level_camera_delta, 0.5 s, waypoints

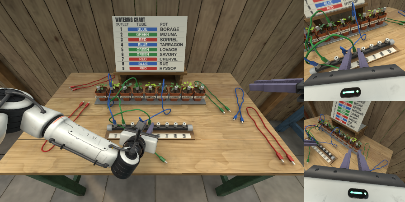R 380 288 363, -45 56 70, 84 0 54, 24. L -16 494 331, 21 54 82, 97 0 -25, 24. Base. Head 0 45. Camera 573, 0 71 70, 100 0 0

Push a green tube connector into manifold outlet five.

R500500500 L490438461495499498501 B500500500
